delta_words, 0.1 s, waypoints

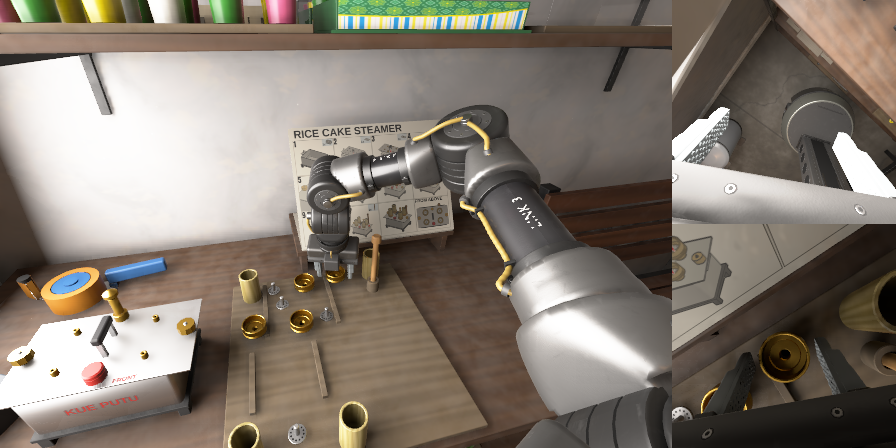R -2 503 590, 3 95 31, 99 0 -10, 64. L -502 260 -57, 0 100 0, 76 0 65, 110. Base. Head -34 32. Camera 542, 0 53 85, 100 0 0

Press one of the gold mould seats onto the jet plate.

R right 0 tipaway 0 L right 0 cw 1 B500500500 E503501
